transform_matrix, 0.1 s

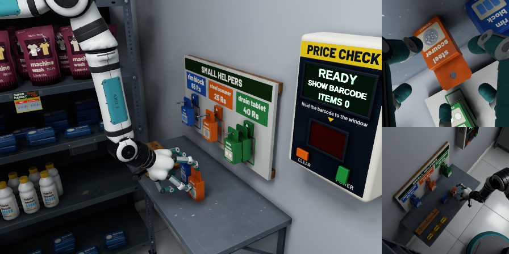R 615 -229 109, 76 -5 -64, 64 -4 76, 92, tips 0 -54 146, 51 -17 147, 32 44 147, -32 44 147, -52 -17 146. Base. Camera 119 -956 663, 54 74 -40, 80 -60 -3
matrix: 0.063 0.643 0.763 0.615 0.998 -0.040 -0.048 -0.229 -0.001 0.765 -0.645 0.109; gripper: 0.092; thumb: 0.000 -0.054 0.146; index: 0.051 -0.017 0.147; middle: 0.032 0.044 0.147; ring: -0.032 0.044 0.147; little: -0.052 -0.017 0.146
base: 0.000 0.000 0.000

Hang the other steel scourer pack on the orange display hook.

matrix: 0.063 0.644 0.763 0.630 0.998 -0.040 -0.048 -0.229 0.000 0.764 -0.645 0.096; thumb: 0.000 -0.053 0.146
